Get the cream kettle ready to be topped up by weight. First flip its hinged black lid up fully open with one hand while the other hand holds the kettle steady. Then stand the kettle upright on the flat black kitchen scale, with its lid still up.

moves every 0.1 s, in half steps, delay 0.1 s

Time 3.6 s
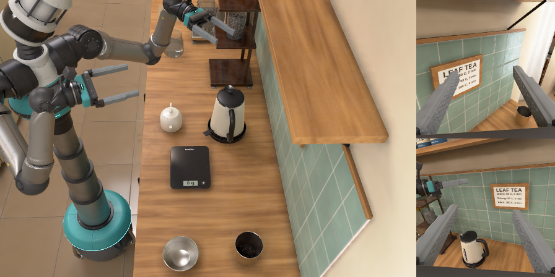C552 R454683447590507543541524412080e381740399 L523690506574507433435485426080e453748553

hold
R500504500 L500504500
R500514500e500514500 L500514500e500514500
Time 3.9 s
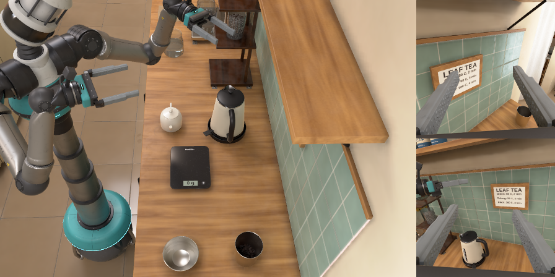C552 R454683447590507543541524412080e381740399 L523690506574507433435485426080e453748553

R500526500e500526500 L500526500e502526500
R500538500e500538500 L500538500e500538500
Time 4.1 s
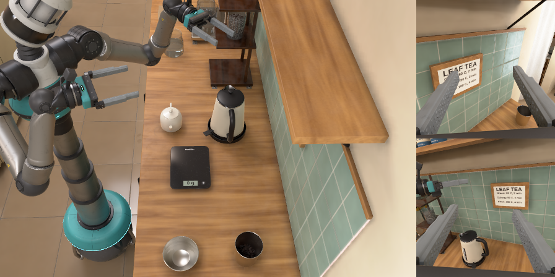C552 R454686447590507543541524412080e381743399 L522693506574507433435485426080e453751553

R500546500e498546501 L500546500e496546499
R500550500e496550501 L500550500e497548497
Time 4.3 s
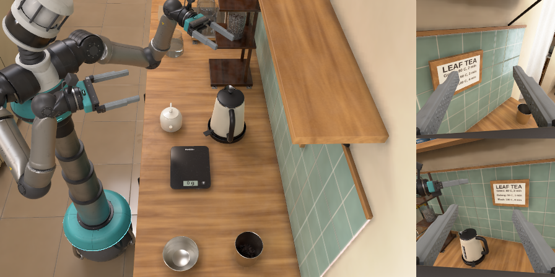C552 R454690447590507543541524412080e381745399 L523697506574507433435485426080e453753553

R500548500e496546501 L500548500e499546498
R500544500e498542500 L500544500e498544500
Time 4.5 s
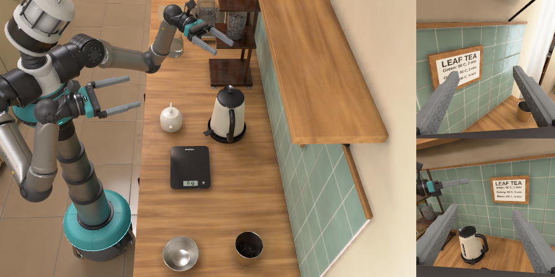C552 R454695447590506543540524412080e381751400 L522702506574507433435485426080e452758552

R500542500e500540500 L500542500e500540500
R500540500e502540500 L500540500e500540500
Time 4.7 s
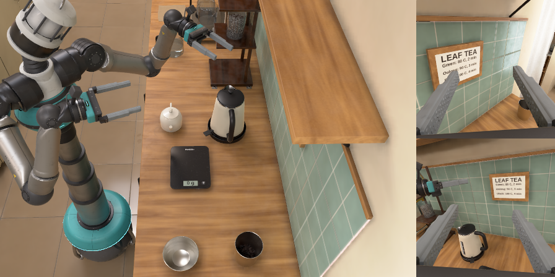C552 R454701447590507543540524412080e380758400 L522708506574507433435485426080e452765552

R500538500e502538500 L500538500e502538500
R500538500e502538500 L500538500e502538500
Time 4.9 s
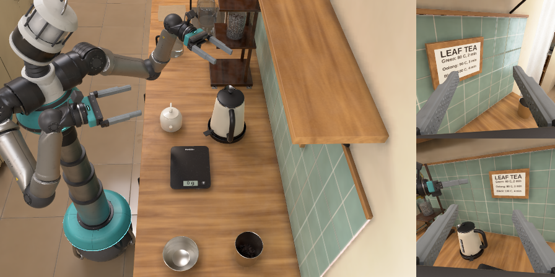C552 R454706447590507543540524412080e380762400 L522713506574507433435485426080e452770552

R500540500e500540500 L500540500e500540500
R500540500e500538500 L500540500e500540500
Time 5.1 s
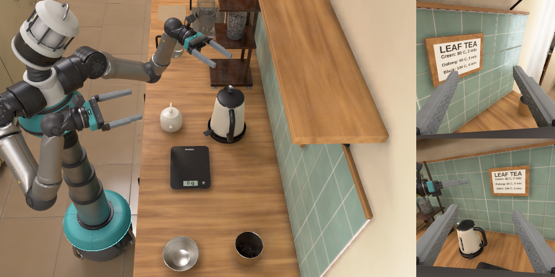C552 R454709447590507543540524412080e380764400 L522716506574507433435485426080e452772552

R500538500e500538498 L500538500e501538502
R500540500e502540500 L500540500e501540502
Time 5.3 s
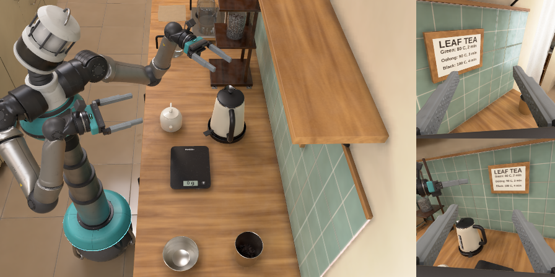C552 R454713447590507543540524412080e380769400 L522720506574507433435485426080e452776552

R500540500e502540500 L500540500e502540500
R500532500e504534499 L500534500e503534503
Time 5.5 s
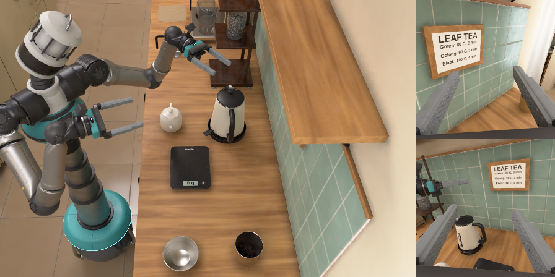C552 R454719447590507543540524412080e381775400 L522726506574507433435485426080e452783552

R500520500e507520498 L500520500e505522503
L500508500
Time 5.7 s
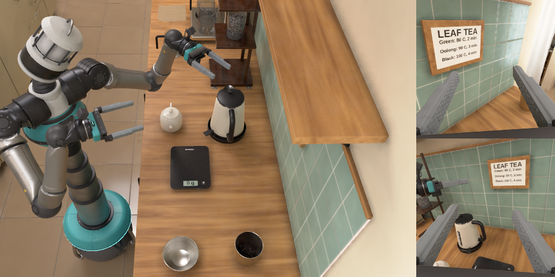C552 R454721447590507543541524412080e381778399 L523728506574507433435485426080e453786553

hold
L500500500
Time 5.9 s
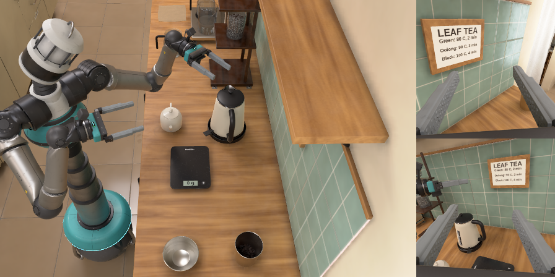C552 R454721447590507543541524412080e382778399 L523728506574507433435485426080e453786553

hold
hold
L500518500503498503497
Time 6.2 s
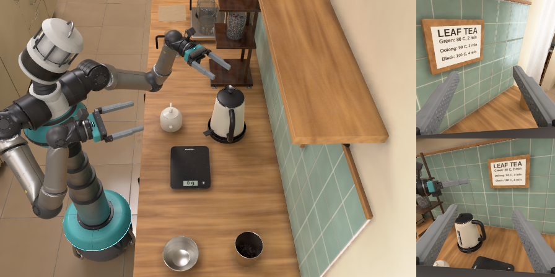C552 R454721447590506543541524412080e381778399 L523728506574507433435485426080e453786553

L500538498509494506494
L500564498514488510500
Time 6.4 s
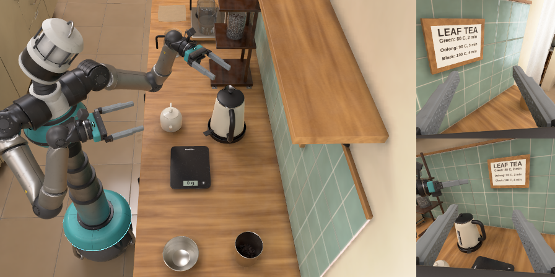C552 R454721447590507543541524412080e381778399 L523730506574509434435485425077e453786553

L501586496521484516497
L501602496524482518500
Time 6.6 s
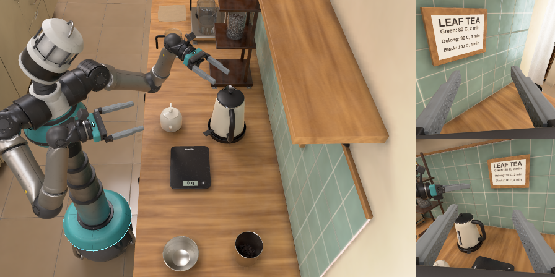C552 R454721447590507543541524412080e381778399 L523736505577514438439487422074e451788553

L501606496524482518497
L500608498524482518500
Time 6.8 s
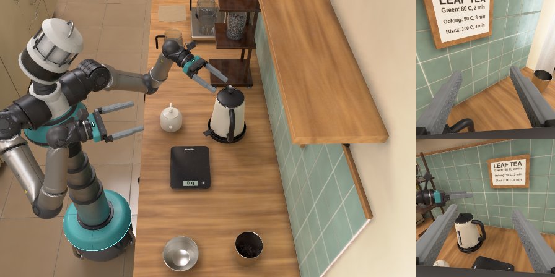C552 R454721447590507543541524412080e381778399 L523750505580528447447491416068e446792554

L500608498526480519496
L500608500526480519500
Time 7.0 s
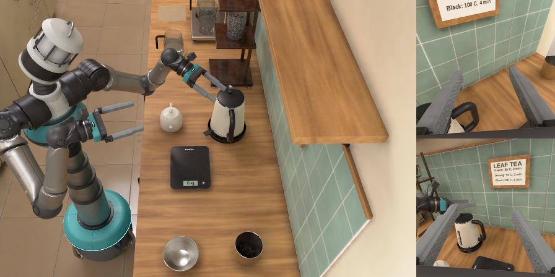C552 R454721447590507543541524412080e381778399 L523761505581538455453496412064e443794555

L500608500526482519500
L500608500526482519500
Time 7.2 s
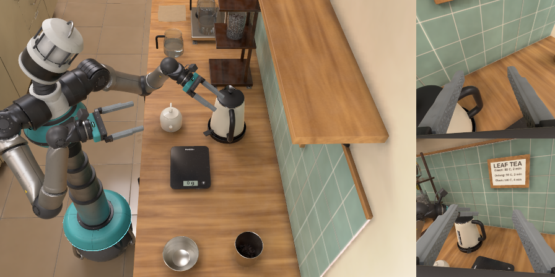C552 R454721447590507543541524412080e381778399 L523773505581547466460502408064e441795555

L502604500526480519500
L512594503524480518500
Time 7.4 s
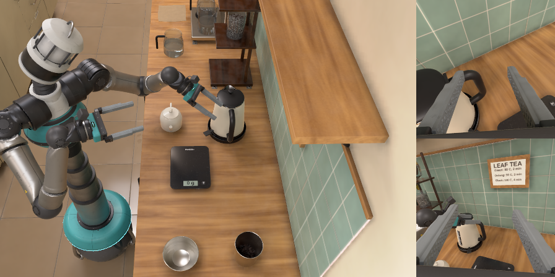C552 R454721447590507543540524412080e381778399 L523785505579556476466508406064e441796555

L524582504522482518500
L533568506519486515500e534474496
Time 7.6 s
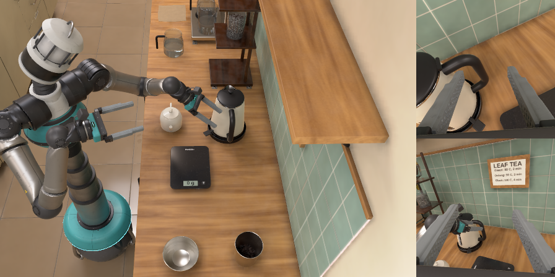C552 R454721447590507543540524412080e381778399 L524794505577563487473514405064e443795554

L539554508517488513500e542458506
L533536508514490510500e538460505
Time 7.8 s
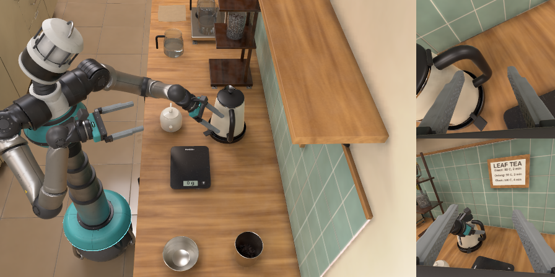C552 R454721447590507543540524412080e381778399 L528801505574568496476520405064e448791554

L521524505509494506500e525474500
L510512502e510488500
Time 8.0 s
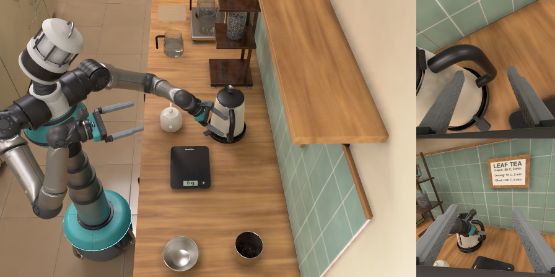C552 R454721447590507543540524412080e381778399 L531805506571570502479524405064e451788554

hold
hold
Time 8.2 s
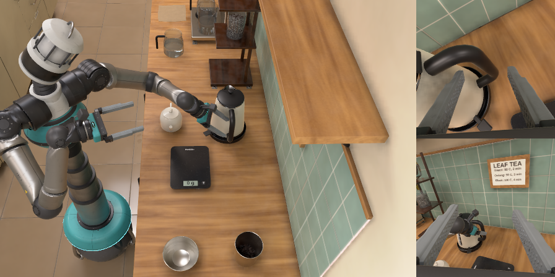C552 R454721447590507543540524412080e381778399 L532806506571570503479525405064e451787555

L500500498500500500500
hold
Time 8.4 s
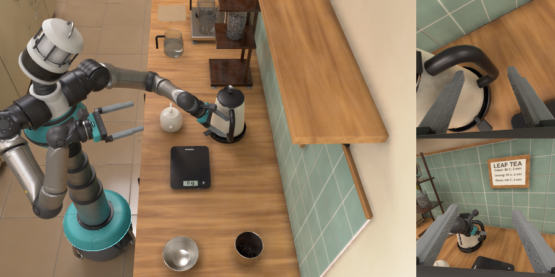C552 R454721447590507543541524412080e381778399 L532806507571570503479525405064e451787555

L500500500
L500500500
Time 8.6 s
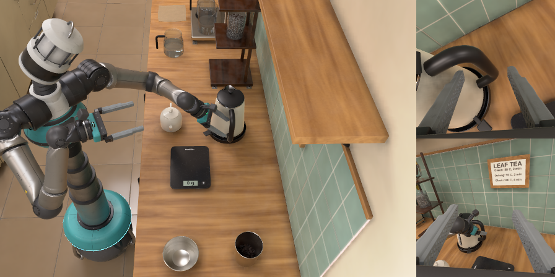C552 R454721447590507543541524412080e381778399 L532806506571571503479525405064e451787554

L504506499e502496500
L509514496e505490503
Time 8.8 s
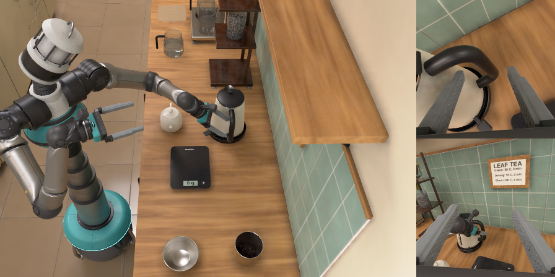C552 R454721447590507543541524412080e381778399 L533806506571571503479525405064e451787554

L519526497e508488502
L528534497500500500493e507496496
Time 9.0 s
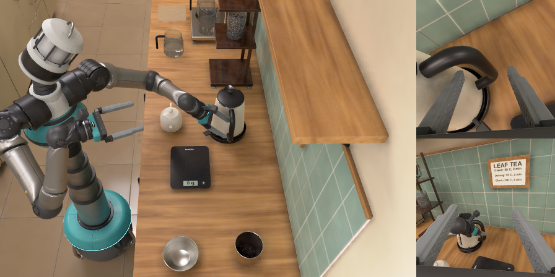C552 R454721447590507543541524412080e381778399 L534809506571571503479525405064e452786555

L531534500502502500500
L531534501506506501493
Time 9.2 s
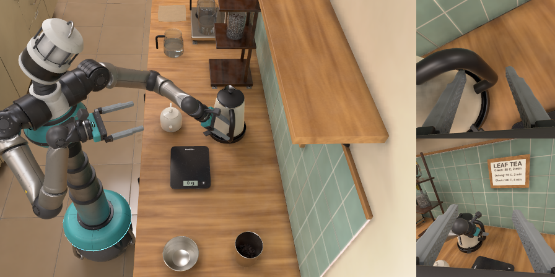C552 R454721447590507543541524412080e381778399 L537812506571571503479525405057e452786554

L527528501512512501500
L520522501518518500500
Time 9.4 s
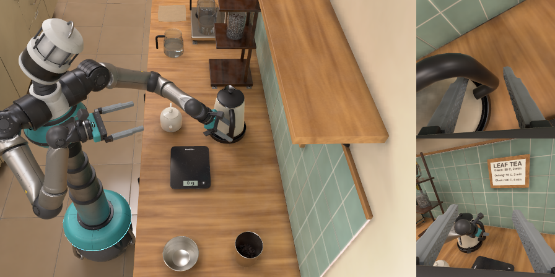C552 R454721447590507543540524412080e381778399 L541816506570571503475529408052e454786553

L516516502521522499500
L512514501520522501500
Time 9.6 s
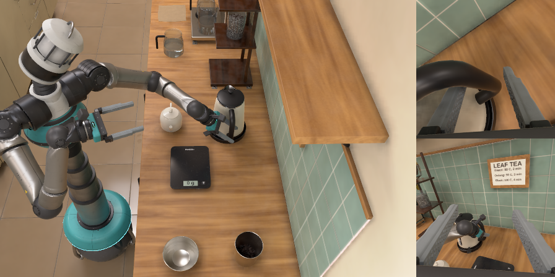C552 R454721447590507543540524412080e381778399 L543818506571571503468536413052e454784553

L510510500516516502500
L508504500510510500497
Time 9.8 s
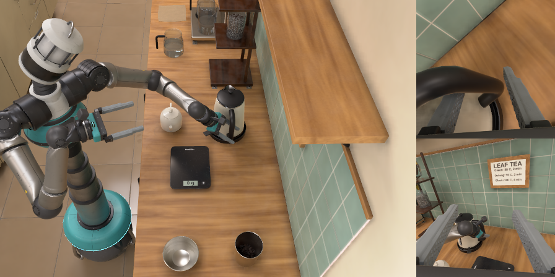C552 R454721447590507543541524412080e381778399 L544819506571571503462541417052e455783553

L502502500506506500500
hold
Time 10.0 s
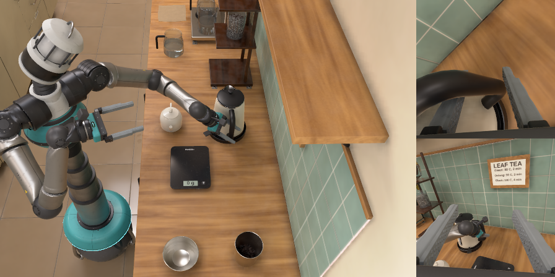C552 R454721447590507543541524412080e381778399 L544819506571571503460544419049e455783553

L499502498
L499502498500498500494
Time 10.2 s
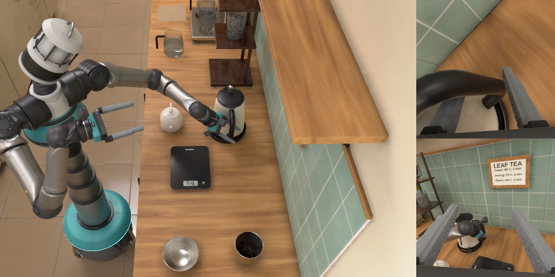C552 R454721447590507543541524412080e381778399 L544819506571570503460544420049e455783553

hold
L500502500500500500494
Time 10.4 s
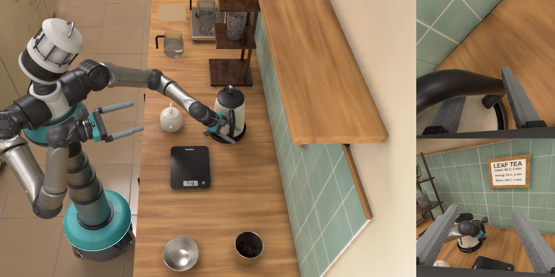C552 R454721447590507543541524412080e381778399 L544819506571571503460543419046e455783553

L500500500
hold
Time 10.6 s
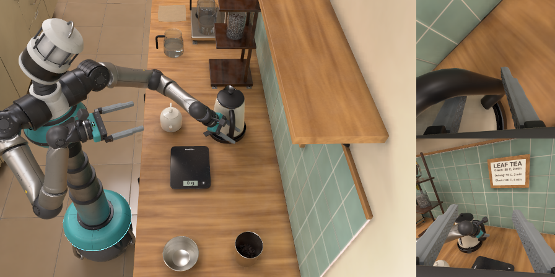C552 R454721447590507543541524412080e381778399 L544819506571571501460542419044e455783553

hold
L500494500
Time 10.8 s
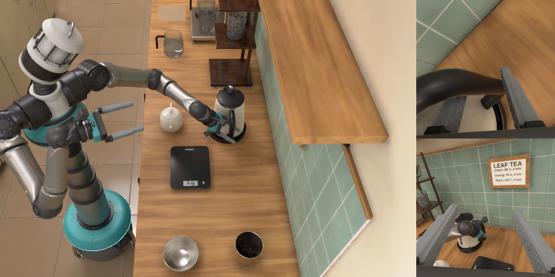C552 R454721447590507543541524412080e381778399 L544819506571571501460542419044e455783553

L500488500506500500508
L497478495506502500500
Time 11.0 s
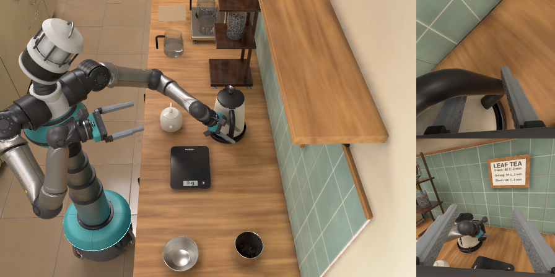C552 R455721447590507543541524412080e381778399 L544819506570571501460541418044e455783553

L493466486506504500500
L483460469506510500506
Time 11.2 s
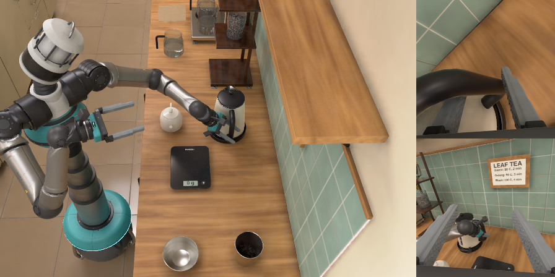C552 R455721447590507543540524412080e381778399 L544817504570571499458540418046e456782553

L470452453509516498500
L458460436513520497500
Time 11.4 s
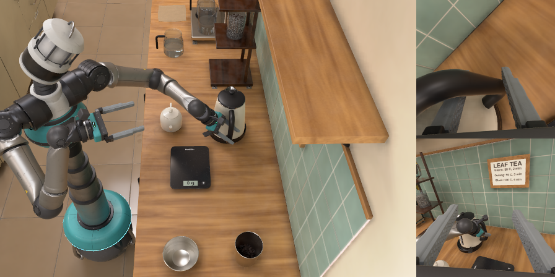C552 R455721447590507543540524412080e381778399 L542815500570571496455539420046e456782553

L453472424513524497500
L449482415510528500500
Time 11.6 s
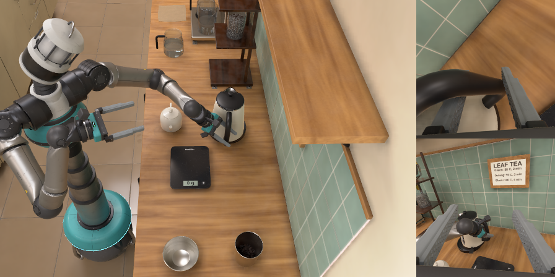C552 R455721447590507543540524412080e381778399 L536811490570571490448542426046e457782551

L447484415508528500500
L445488414509528498500
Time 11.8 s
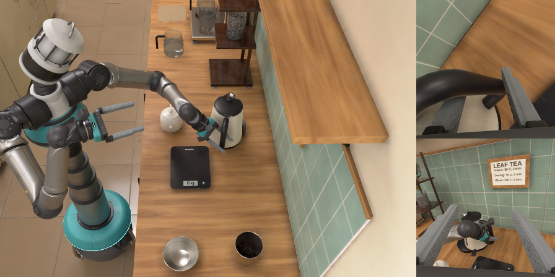C552 R455721447590507543540524412080e381778399 L532810483569571484441541430046e457783550

L445490414509530498500
R498500500 L445492414509532498500
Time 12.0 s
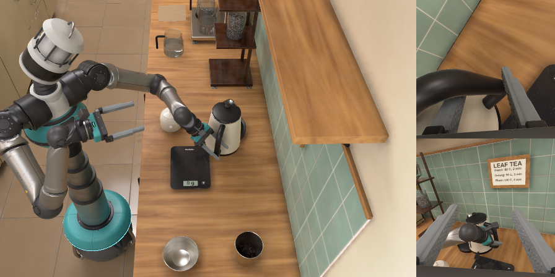C552 R455721447590507543540524412080e381778399 L526810474567571477435541437046e458784547

L445492414509530496500
L443494414507530496500
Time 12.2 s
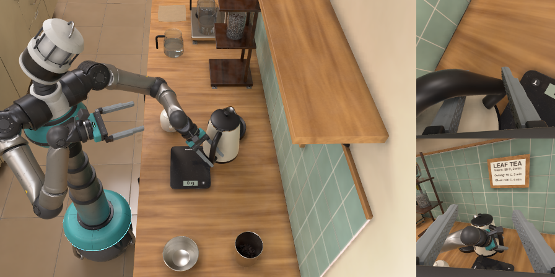C552 R455721447590507543540524412080e381778399 L521810464563571470427541445046e459786544

L443492414507532496500
L443492416507534496500
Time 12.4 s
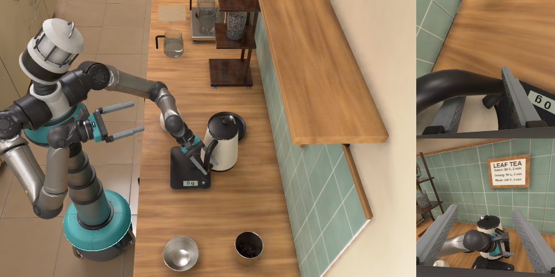C552 R455721447590507543540524412080e381778399 L515810454560571463422541453046e459787540

L443492416507534496500
L445494416507534496500
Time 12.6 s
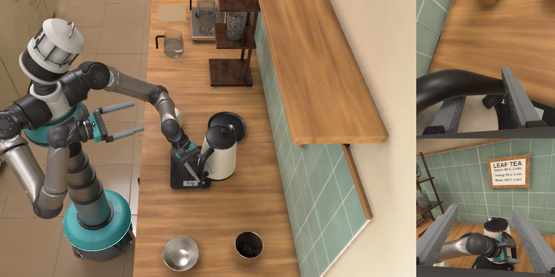C552 R455721447590507543540524412080e381778399 L509810445554571455416541463046e460789535

L445492414508534494500
L445492414506536491500
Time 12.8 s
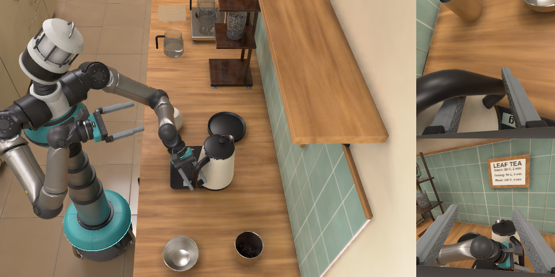C552 R455721447590507543540524412080e381778399 L501810433546572447411540477046e461790527

L443494416506536493500
L446502418506536493500
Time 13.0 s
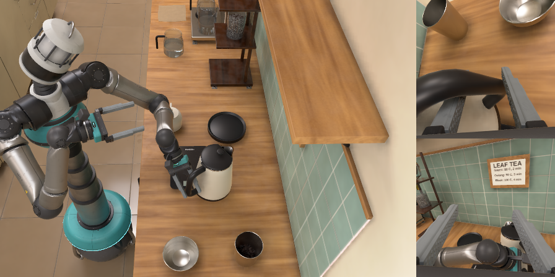C552 R455721447590507543540524412080e381778399 L495810424538572442409540489046e461791521

L450508421504534491500
L454518429504532491500
